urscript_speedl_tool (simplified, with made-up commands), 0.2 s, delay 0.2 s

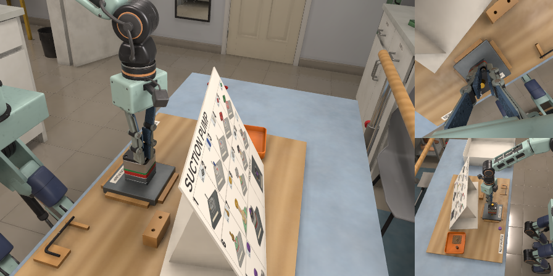R -113 441 613, 0 100 1, -63 1 -78, 14. Base. Camera 569, 3 54 84, 100 -6 0

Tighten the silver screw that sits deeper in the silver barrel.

speedl(in_tool([0.000, 0.000, 0.000, 0.00, 0.00, 0.59]), a=5)
rq_move(254)
set_base([0.000, 0.000, 0.00])
